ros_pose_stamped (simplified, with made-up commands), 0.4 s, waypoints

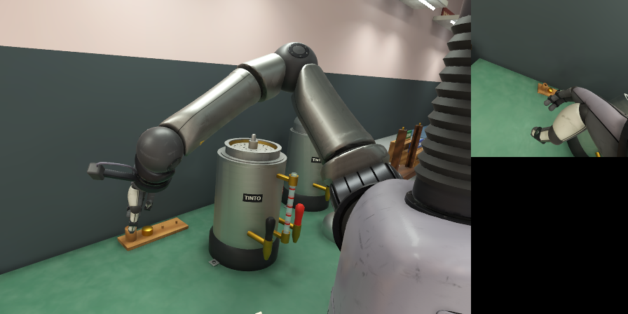R 477 -193 226, 19 9 -98, 45 -89 0, 43, tips 12 12 104, 20 67 106, 5 67 106, -8 34 56. Base. Camera 192 277 525, 18 -94 -29, -97 -21 7
pose: {position: {x: 0.4769, y: -0.1933, z: 0.2263}, orientation: {x: -0.967, y: -0.232, z: -0.102, w: 0.024}}
gripper: {position: 0.0426}
thumb: {thumb_x: 0.0123, thumb_y: 0.0117, thumb_z: 0.1044}
index: {index_x: 0.0202, index_y: 0.0666, index_z: 0.1058}
middle: {middle_x: 0.0049, middle_y: 0.0671, middle_z: 0.1055}
ring: {ring_x: -0.0085, ring_y: 0.0336, ring_z: 0.0555}
base: {forward: 0.0000, left: 0.0000, turn_left: 0.000}

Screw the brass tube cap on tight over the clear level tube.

pose: {position: {x: 0.5334, y: -0.3254, z: 0.1556}, orientation: {x: -0.971, y: -0.233, z: -0.053, w: 0.011}}
gripper: {position: 0.0430}
thumb: {thumb_x: 0.0125, thumb_y: 0.0114, thumb_z: 0.1042}
index: {index_x: 0.0203, index_y: 0.0666, index_z: 0.1058}
ring: {ring_x: -0.0084, ring_y: 0.0335, ring_z: 0.0555}
base: {forward: 0.0002, left: 0.0001, turn_left: 0.000}
